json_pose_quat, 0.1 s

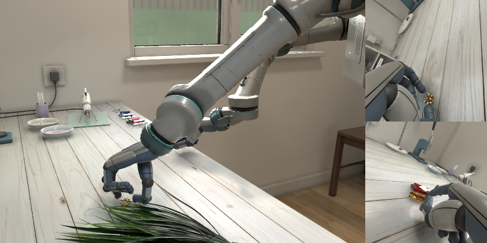R 591 194 747, 36 16 -92, 92 -23 32, 0, tips 33 78 95, 29 110 116, 5 29 74, -8 26 68, -19 28 65. L 625 491 753, 5 19 -98, -99 13 -3, 10, tips 17 -27 104, 17 -68 105, 6 -36 87, -9 -32 78, -18 -32 70. Camera 379 1056 1080, 22 -94 -26, -97 -23 0
{"right": {"position": [0.591, 0.194, 0.747], "rotation": [0.055, 0.760, 0.618, 0.195], "gripper": 0.000, "thumb": [0.033, 0.078, 0.095], "index": [0.029, 0.110, 0.116], "middle": [0.005, 0.029, 0.074], "ring": [-0.008, 0.026, 0.068], "little": [-0.019, 0.028, 0.065]}, "left": {"position": [0.625, 0.491, 0.753], "rotation": [0.083, -0.658, 0.747, 0.056], "gripper": 0.010, "thumb": [0.017, -0.027, 0.104], "index": [0.017, -0.068, 0.105], "middle": [0.006, -0.036, 0.087], "ring": [-0.009, -0.032, 0.078], "little": [-0.018, -0.032, 0.070]}}

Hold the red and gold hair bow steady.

{"right": {"position": [0.591, 0.195, 0.747], "ring": [-0.009, 0.026, 0.068], "little": [-0.018, 0.029, 0.064]}, "left": {"position": [0.625, 0.492, 0.747], "rotation": [0.084, -0.658, 0.746, 0.055], "thumb": [0.017, -0.028, 0.105], "index": [0.018, -0.067, 0.105], "ring": [-0.009, -0.032, 0.077], "little": [-0.018, -0.033, 0.070]}}
